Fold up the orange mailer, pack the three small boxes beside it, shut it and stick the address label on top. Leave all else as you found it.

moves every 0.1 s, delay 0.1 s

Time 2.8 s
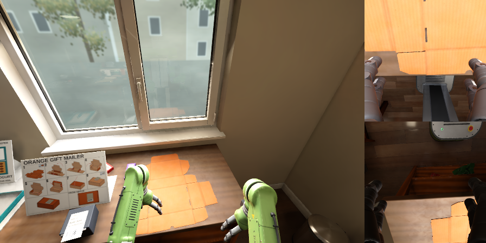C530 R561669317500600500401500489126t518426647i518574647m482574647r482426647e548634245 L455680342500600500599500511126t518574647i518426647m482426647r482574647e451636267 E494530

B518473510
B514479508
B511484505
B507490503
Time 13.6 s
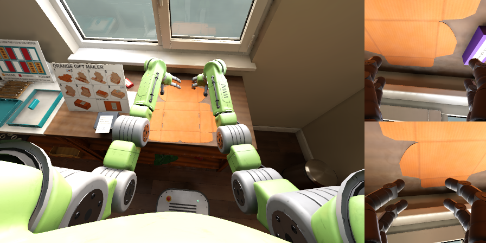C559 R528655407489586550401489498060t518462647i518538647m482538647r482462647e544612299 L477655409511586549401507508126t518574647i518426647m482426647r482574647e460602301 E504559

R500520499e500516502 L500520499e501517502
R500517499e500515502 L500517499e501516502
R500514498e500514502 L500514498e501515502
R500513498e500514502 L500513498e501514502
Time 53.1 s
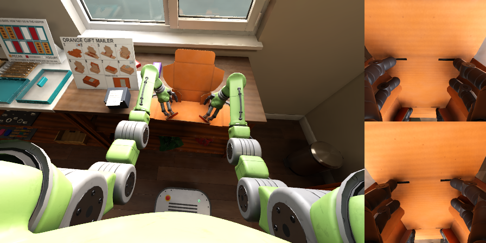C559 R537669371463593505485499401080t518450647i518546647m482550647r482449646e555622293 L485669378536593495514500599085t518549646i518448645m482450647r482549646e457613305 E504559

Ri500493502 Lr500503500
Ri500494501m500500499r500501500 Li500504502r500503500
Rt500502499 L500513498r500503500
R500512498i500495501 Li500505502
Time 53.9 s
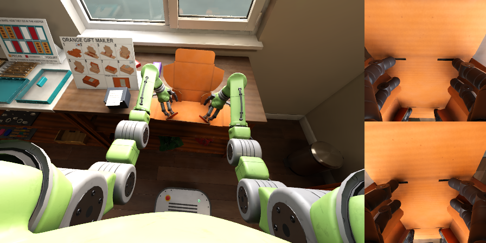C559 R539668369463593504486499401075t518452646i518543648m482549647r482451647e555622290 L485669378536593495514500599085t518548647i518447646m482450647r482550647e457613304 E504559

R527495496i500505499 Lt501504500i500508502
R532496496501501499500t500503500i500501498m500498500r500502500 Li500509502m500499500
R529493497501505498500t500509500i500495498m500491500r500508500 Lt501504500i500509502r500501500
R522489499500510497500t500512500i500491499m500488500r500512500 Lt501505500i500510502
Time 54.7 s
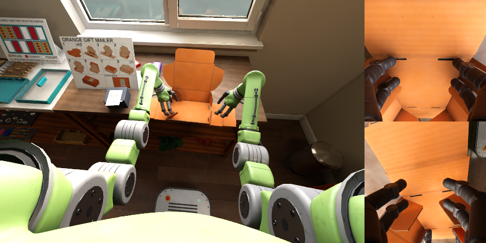C559 R554658369473595517460504409047t518468647i518531647m482533647r482467647e558622286 L485668377536593494514501599085t518549647i518448647m482450647r482551647e456612305 E504559

R500484504501518495500t500506500i500494500m500494500r500505500 Lr500499500
R500483505501518495500t500505500i500495500m500495500r500506500 Li500512502
R499486505500518495500t500504499i500495499m500496499r500505499
R497488505499518496500t500511497i500486496m500486496r500515496 Lt501506499i500513501
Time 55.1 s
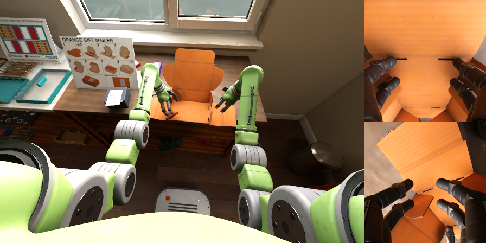C559 R555651370485596524437509423031t518477647i518523647m482525647r482475647e556620285 L485668377536593494514501599085t518549647i518448647m482450647r482550647e456612305 E504559

R496492506497518497500t500502499i500498499m500498499r500502499
R495495507495518499500t500498501i500503501m500501501r500498501
R493498507494517500500 Lt501505500
R493498507494517500500t500497501 Li500513502
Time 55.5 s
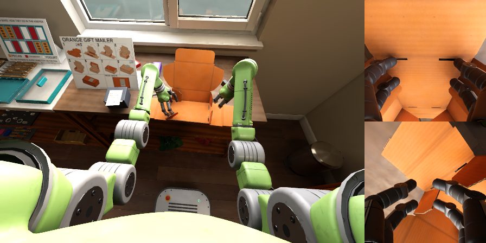C559 R553648373494598520419507442027t518478647i518521646m482522646r482478646e553616289 L485669377536593494514501599085t518550646i518449646m482450647r482550647e457612305 E504559

R493499507494518500500
R493499507494518500500
R493499507494518500500
R493499507494517500500 Li500514502
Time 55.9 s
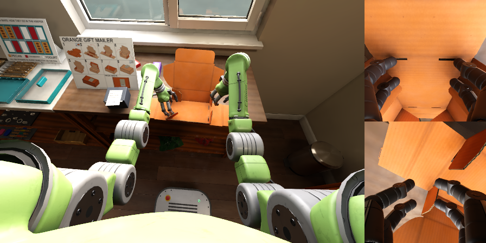C559 R550648375498599513406503466030t518477647i518522647m482523646r482477647e551610295 L485669377536593494514501599085t518550646i518449646m482450647r482549647e457612305 E504559

R493499507494517500500 Lt501504501
R493499507494518500500 Lr500501500
R493499506495518501500
R494499507495518501500 Li500515501
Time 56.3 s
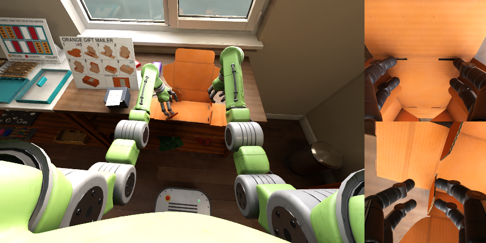C559 R547647377500600504400500491030t518477647i518522647m482523646r482477647e549603300 L485668377536593494514501599085t518550647i518449647m482450647r482549647e457612305 E504559

R494499507494517500500 Lr500502500
R494499507494516500500
R496500504497510500500
R499500502499504500500 Lt500505500i500516501
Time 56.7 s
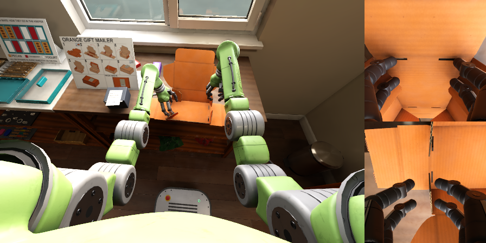C559 R545646379500600497401500513030t518477647i518522647m482523646r482477647e548597306 L485668377536593494514500599085t518550647i518449646m482450647r482550647e457612304 E504559

R500501501
hold
R499502502t500502500i500499500m500498500r500502500 Li500516501
R498510504501499500500t500504499i500494499m500495499r500506499
R496518506501498500500t500502500i500499500m500499500r500502500
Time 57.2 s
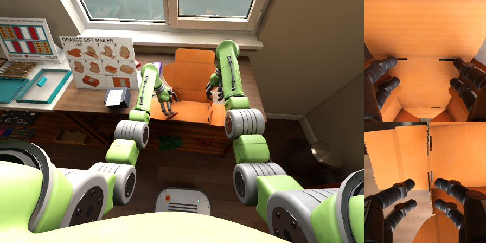C559 R545647380500600497401500514028t518478647i518522647m482522646r482478647e548597306 L485669377536593495514501599085t518550647i518449646m482450647r482550647e457612305 E504559

R495522507
R496522507501499500500 Lt501504499i500517501
R497520505i500501500 Lr500501499
R498517503r500499500
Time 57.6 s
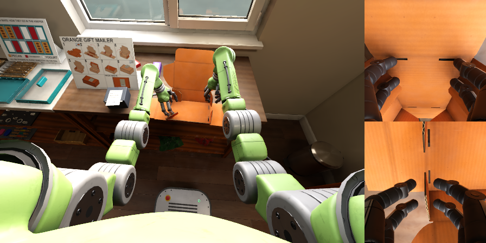C559 R543656382500600497401500512026t518479647i518521647m482521646r482480647e547601307 L485669377536593494514501599085t518551647i518449646m482450647r482550647e457612305 E504559

R499515501501500500500
R500514501 Lr500501500
R500510500 Lt501503500
Lm500499500
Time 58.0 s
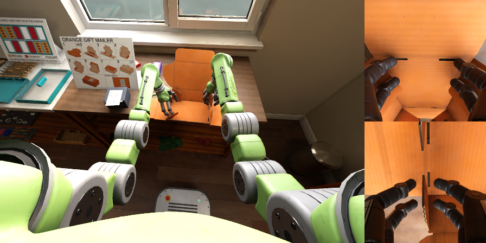C559 R543662382500600498401500512026t518479647i518521646m482521646r482479647e547603307 L485669377536593494514501599085t518551646i518449646m482450647r482550646e457612305 E504559

hold
Rt500503500i500497500m500498500r500503500 Lt501503501i500518501r500501501
Rt500505500i500495500m500496500r500505500
Rt500505500m500496500
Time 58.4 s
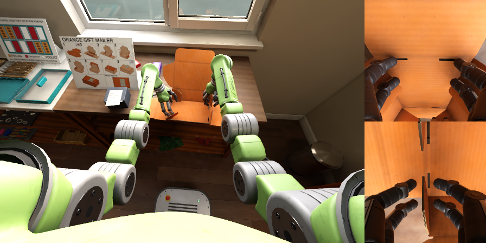C559 R543662382500600498401500512021t518482647i518519647m482520646r482481647e547604307 L485669377536593494514501599085t518551646i518449646m482450647r482550647e457612305 E504559

Rt500505500i500495500m500496500r500505500
Rt500505500i500495500m500496500r500505500 Lt502502500
Rt500505500i500495500m500496500r500505500
Rt500505500i500495500m500496500r500505500 Lr500500499
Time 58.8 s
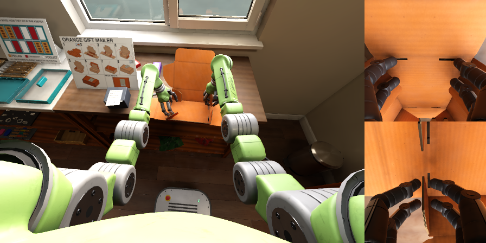C559 R543662382500600498401500512009t518488647i518513647m482515646r482487647e547604307 L485669377536593494514501599085t519550647i518449646m482450647r482550647e457612305 E504559

Rt500505500i500495500m500496500r500505500 Li500519501
Rt500505500i500495500m500495500r500505500
Rt500505500i500495500m500495500r500505500 Lr500501500
Rt500501500i500499500m500498500r500505500
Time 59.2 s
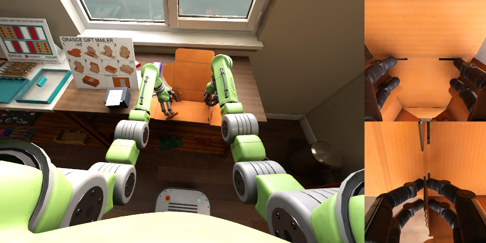C559 R543662382500600499401500512000t518493647i518509647m482511647r482492647e547604307 L485669377536593494515501599085t519550646i518449646m482450647r482550646e457612305 E504559

Rt500505497i500493497m500494497r500506497 Lt501502500
Rt500510495i500486493m500487494r500511494
Rt500514493i500481490m500482491r500515491 Lt501501500i500520501
Lr500501501
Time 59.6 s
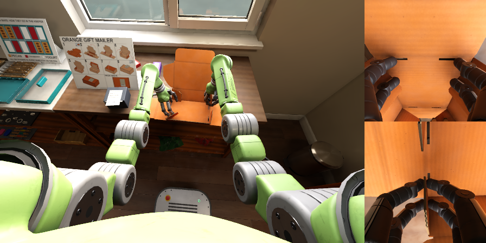C559 R543662382500600498401500512000t518494647i518508646m482510646r482495646e547604307 L485669377536593494515501599085t519550646i518449646m482450647r482550646e457612305 E504559

R499500502t500512494 Lt500501501
Rr500513493 Lm500499500
Rm500484492
Lm500499500
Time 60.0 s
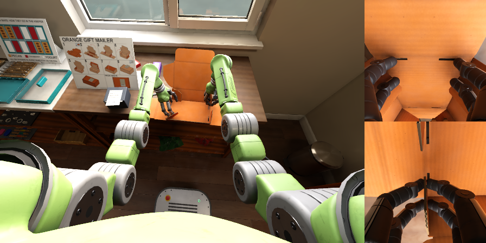C559 R543662382500600498401500512000t518494646i518508646m482509646r482495645e547603307 L485668377536593495514501599085t518550647i518449646m482450647r482550647e457612305 E504559

Li500521501m500499500
Lm500500501
R499501501 Lt501500500m500501500
R499502500501500500500 Lm500501500r500501499
R499505497507500499500e500502497 Lm500500499e499512497
R498507494514500498500
R498509491518500498500 Li500522501
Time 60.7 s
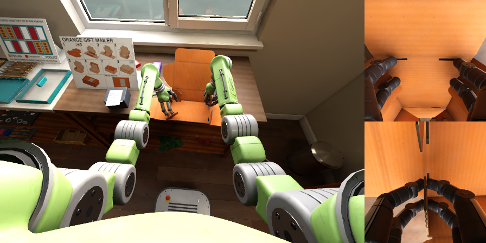C559 R542664381501600504401500512000t518494646i518508646m482509646r482495645e547607300 L485669377536593494514501599085t518550647i518449647m482451647r482549647e457614305 E504559

R498511491517500498500 Lm500498500
R498511493515500498500
R499511495512500499500
R499511497506499499500 Lr500502500
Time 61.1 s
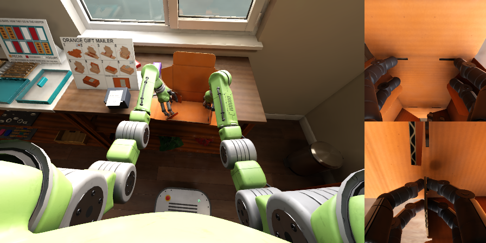C559 R542667379503596529401500512000t518494646i518508646m482508645r482495645e547620284 L485669377536593494514501599085t519551647i518450647m482451646r482549646e457614305 E504559

R500511499 Li500521500m500498500
R500510500499500500500t500512494m500486494r500513494 Lt500498500
Lr500502500
Lm500498500
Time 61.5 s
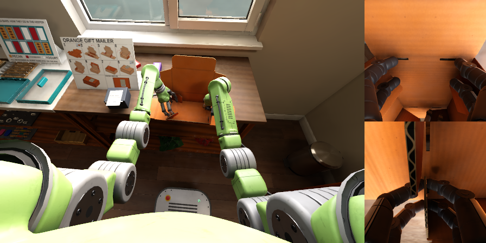C559 R542668379504594534401500512000t518494646i518508646m482508645r482495645e547621283 L485669378536593494514501599085t518552647i518451647m482451646r482550647e457614306 E504559

Lt501497500
Lt501496500m500497500
L500512500
R500508501 L500507500501499498500
